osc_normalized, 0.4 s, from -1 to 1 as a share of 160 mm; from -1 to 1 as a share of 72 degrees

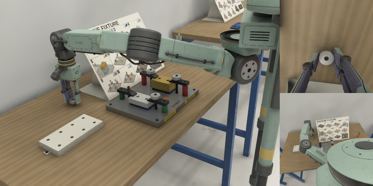R 837 121 31, 0 0 -100, 99 -15 0, 35. Base. Camera 193 1017 581, 33 -83 -45, -94 -34 -6

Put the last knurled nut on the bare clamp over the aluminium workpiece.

[-0.332, -0.074, 0.247, 0.000, 0.001, 0.055, 0.48, 0.000, 0.000, 0.000]
